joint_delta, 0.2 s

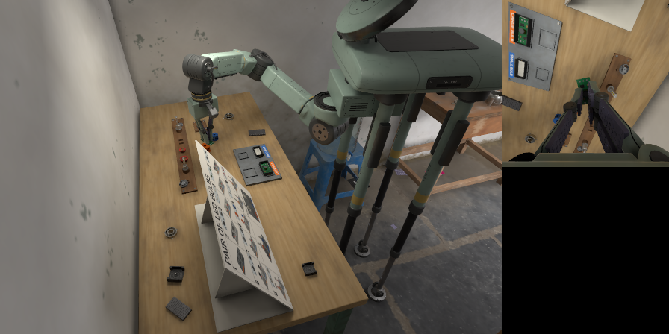R joints 45 113 -67 100 -63 107 -59, 663 78 1042, 1 0 -100, 85 53 1, 8. Torso joints 598. Base. Camera 506 960 1657, 1 -76 -65, -100 1 -3

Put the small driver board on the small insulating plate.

R604498547613550487622498 B500500500
